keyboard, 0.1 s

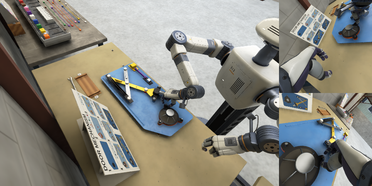R 213 771 555, -6 100 4, -83 -7 55, 15, tips 14 26 124, 15 68 125, 6 44 70, -10 40 62, -21 39 56. L 366 664 242, 0 100 1, 98 0 -18, 47, tips 15 -16 124, 24 -78 125, 6 -78 125, -10 -41 66, -21 -39 60. Base. Camera 826, 5 77 63, 100 -6 0

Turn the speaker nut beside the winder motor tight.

R> r4 x1 L> x1
